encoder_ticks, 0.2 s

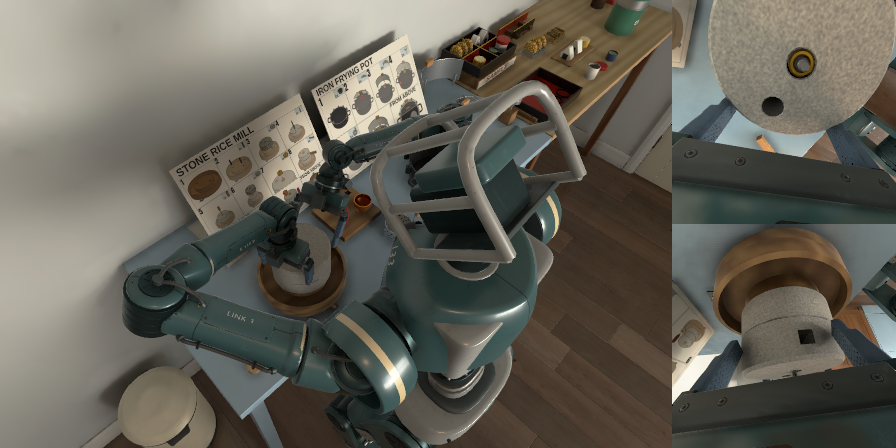R joints 80 35 -89 102 -71 60 -51, 406 1 122, -20 58 -79, -94 -33 0, 110. L joints 112 36 -117 122 -82 69 8, 366 120 133, 1 -2 -100, -95 -31 0, 110. Torso joints 428. Base. Camera -101 420 1032, 43 -42 -80, -69 -72 1
2956,2444,1033,3205,1242,2727,1471,110,3323,2460,719,3435,1119,2829,2144,110,428,0,0,2048

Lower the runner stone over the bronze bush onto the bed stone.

2945,2442,1040,3208,1252,2710,1466,109,3321,2468,726,3443,1104,2805,2146,110,429,0,0,2048
